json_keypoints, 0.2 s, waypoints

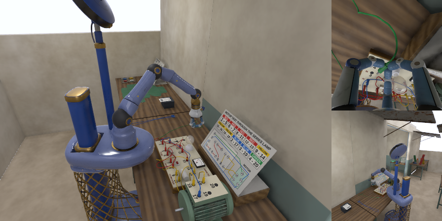R 510 264 150, 6 -8 -99, 28 -95 9, 7, tips 0 -14 133, 7 7 131, -7 7 131. Base. Camera 338 -886 909, -4 88 -48, 100 4 1
{"arm": {"points": [501.8, 273.5, 269.8, 505.8, 276.8, 149.2, 513.4, 251.2, 151.7], "thumb": [0.0, -14.2, 133.5], "index": [6.9, 7.0, 130.6], "middle": [-6.9, 7.4, 130.9]}, "base": [0.0, 0.0, 0.000]}

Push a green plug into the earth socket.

{"arm": {"points": [471.9, 277.5, 249.8, 496.3, 255.3, 134.0, 497.1, 236.1, 139.6], "thumb": [0.0, -5.0, 127.8], "index": [1.9, 1.0, 126.6], "middle": [-1.9, 1.4, 126.9]}}
